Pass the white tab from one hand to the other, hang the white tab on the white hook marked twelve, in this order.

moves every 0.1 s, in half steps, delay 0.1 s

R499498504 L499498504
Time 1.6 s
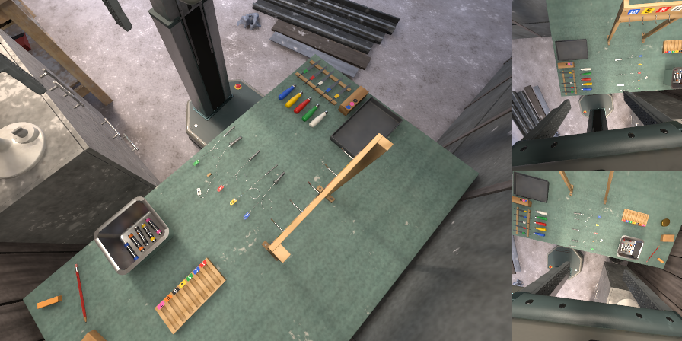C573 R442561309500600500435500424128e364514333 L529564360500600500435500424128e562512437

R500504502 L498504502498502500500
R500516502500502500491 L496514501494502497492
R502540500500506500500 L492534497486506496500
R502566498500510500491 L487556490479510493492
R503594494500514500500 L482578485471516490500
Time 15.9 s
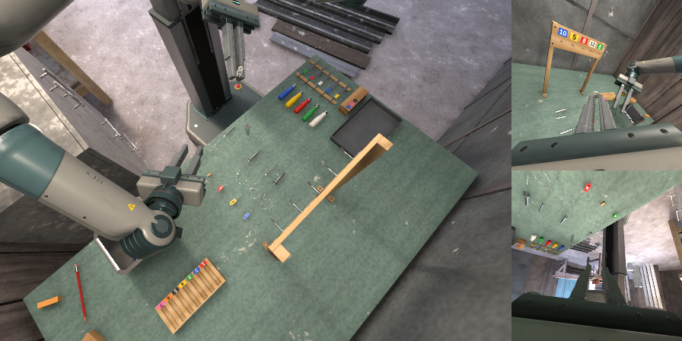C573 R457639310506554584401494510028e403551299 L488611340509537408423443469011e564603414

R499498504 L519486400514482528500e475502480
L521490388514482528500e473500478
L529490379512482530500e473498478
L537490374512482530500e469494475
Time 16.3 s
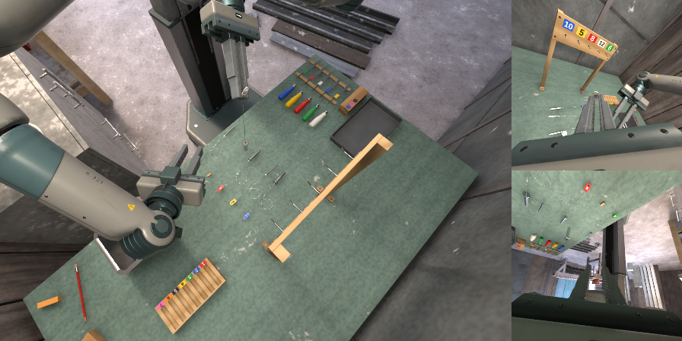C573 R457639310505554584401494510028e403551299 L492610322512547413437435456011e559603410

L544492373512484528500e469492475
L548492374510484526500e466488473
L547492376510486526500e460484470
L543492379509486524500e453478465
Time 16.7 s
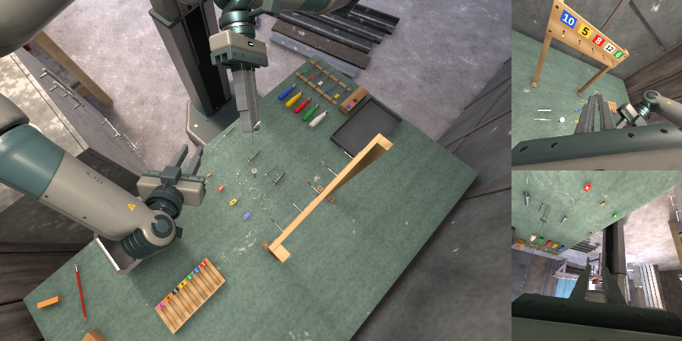C573 R457639310505554584401494510028e403551299 L499609301512555418453430446011e553601406

L538494384507488521500e449472462
L533494392506490517500
L529494403504492515500
L526496419504492511500
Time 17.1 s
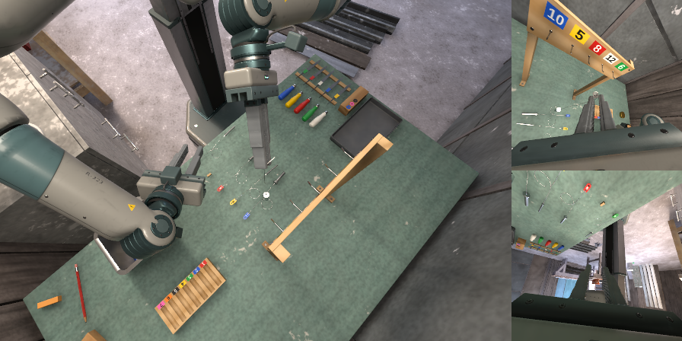C573 R457639310505554584401494510028e403551299 L504609282511561421464429440011e545596400

L522496433503494509500
L518496446501494506500
L516494458
L512496472500498502500
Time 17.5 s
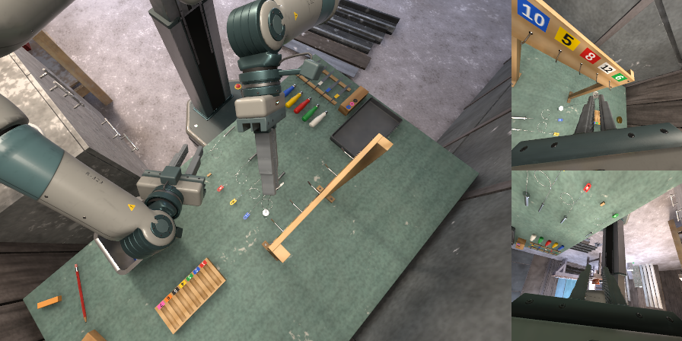C573 R457639310505554584401494510028e403551299 L508609272510563423470428437011e538592396

hold
hold
hold
hold
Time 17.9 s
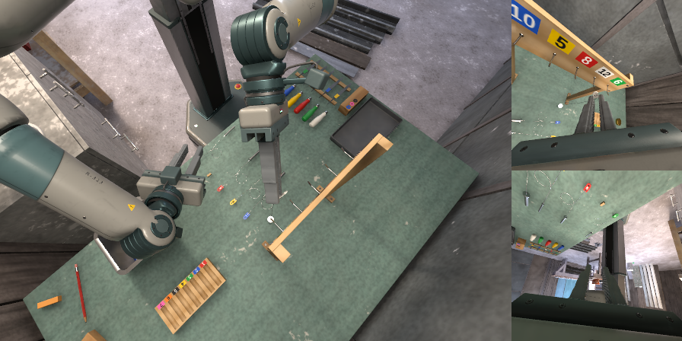C573 R457639310505554584401494510028e403551299 L508608269510563423470428437011e537591395

hold
hold
hold
L499496504
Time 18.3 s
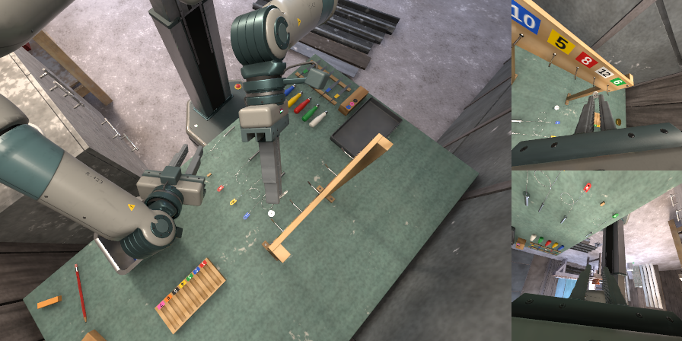C573 R457639310505554584401494510028e403551299 L509609269510563423470428437011e537591395

hold
hold
hold
hold
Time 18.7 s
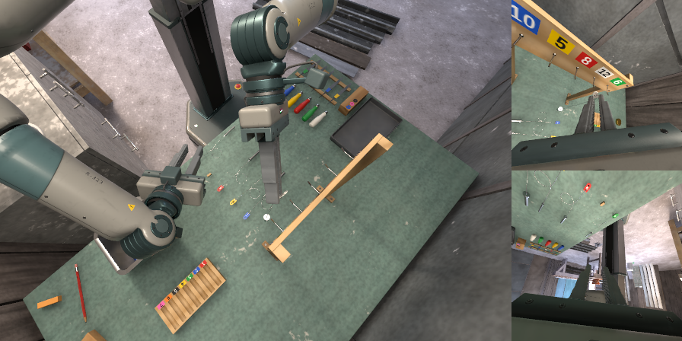C573 R457639310505554584401494510028e403551299 L508608269510563423470428437011e537591395

hold
hold
hold
hold
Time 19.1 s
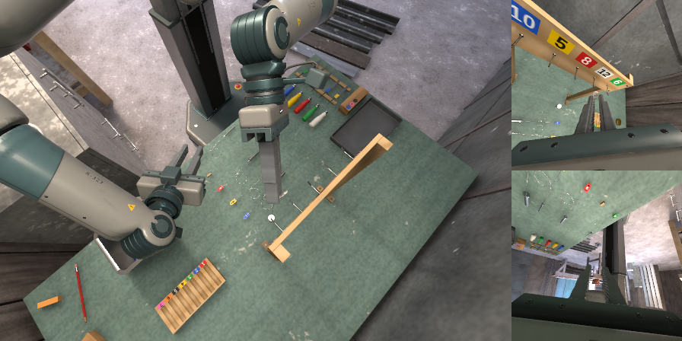C573 R457639310505554584401494510028e403551299 L508608269510563423470428437011e537591395

hold
hold
hold
hold
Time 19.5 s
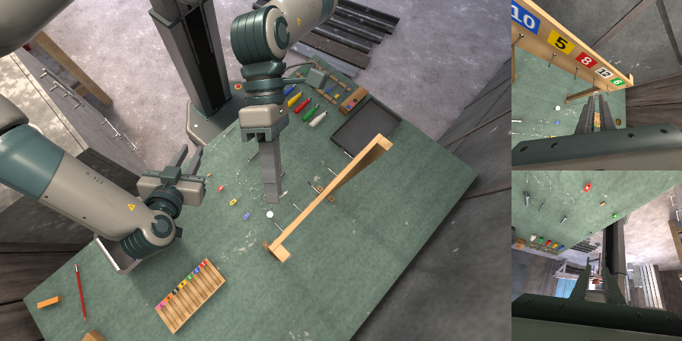C573 R457639310505554584401494510028e403551299 L508608269510563423470428437011e537591395

hold
hold
hold
hold
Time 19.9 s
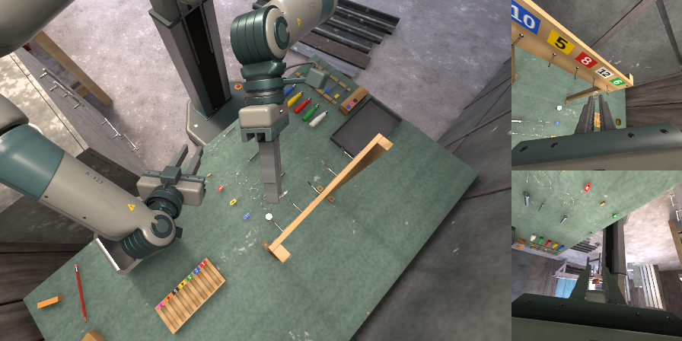C573 R457639310505554584401494510028e403551299 L508608269510563423470428437011e537591395

hold
hold
hold
hold
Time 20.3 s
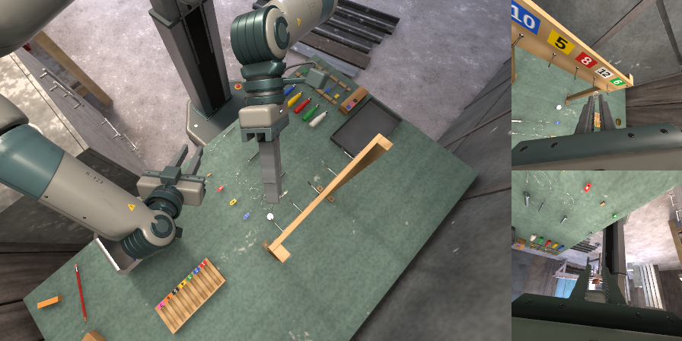C573 R457639310505554584401494510028e403551299 L508608269510563423470428437011e537591395

hold
hold
hold
L502498502
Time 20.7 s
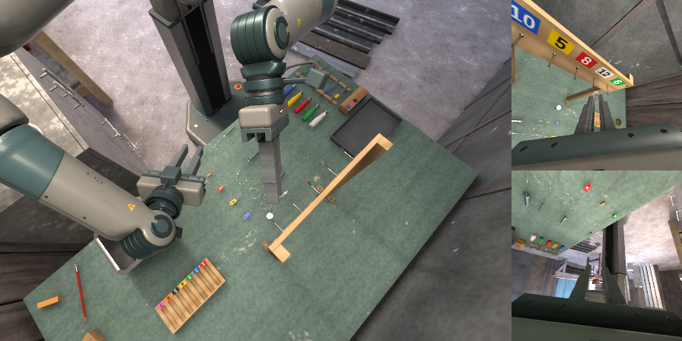C573 R457639310505554584401494510028e403551299 L508608269510563423470428437011e537591395

L502498500
L504500501
L504500499
L504500499
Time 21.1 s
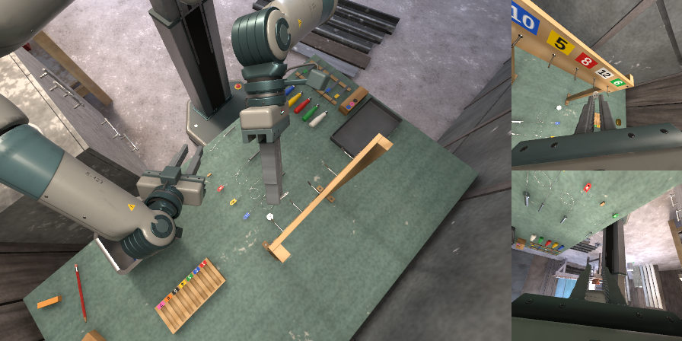C573 R457639310505554584401494510028e403551299 L509609269510563423470428437011e537591395

L504500499
L502500500
L504500501500498500500e495488495
L504502499
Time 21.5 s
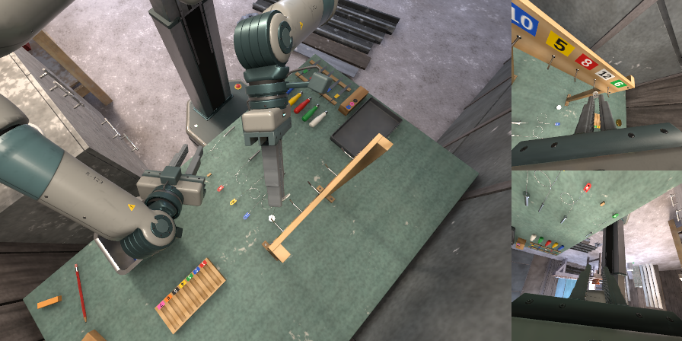C573 R457639310505554584401494510028e403551299 L510609268510563423470428437011e536591395

L504500499
L502500500
hold
hold
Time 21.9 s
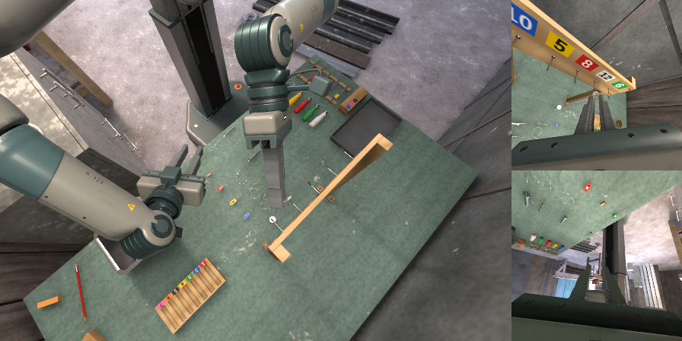C573 R457639310505554584401494510028e403551299 L510610267511563423471428437011e536590395

hold
L502500502
L504500501
L504502499e495488495
L507502497
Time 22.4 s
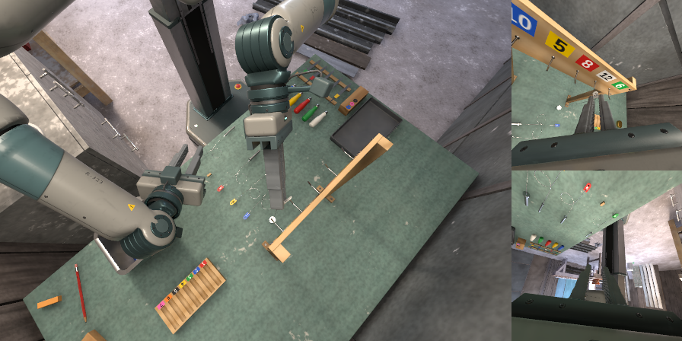C573 R457639310505554584401494510028e403551299 L511610267511564424471428436011e536590395

L507502497
L507502497
L506502499e496490497
L506502499e496490497
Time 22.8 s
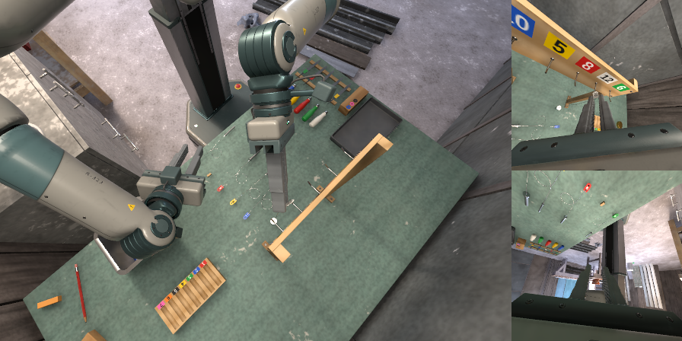C573 R457639310505554584401494510028e403551299 L512611266511564424471428437011e536588394

L509500497e496486497
L509500497e495484495
L507498497e493484495
L507498497e493484495
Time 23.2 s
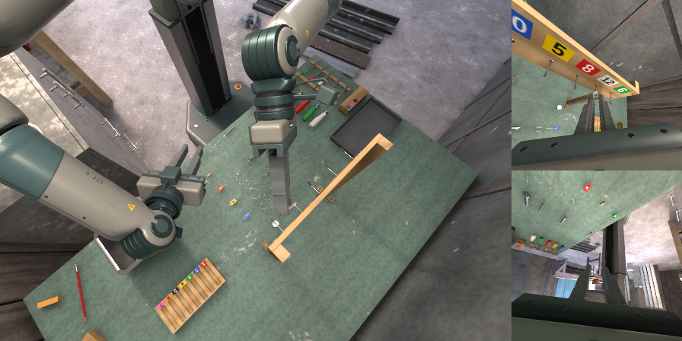C573 R457639310505554584401494510028e403551299 L513612265511563423471428437011e537586394

L507496497e493482495
L507496497e492486497
Le492490497
hold
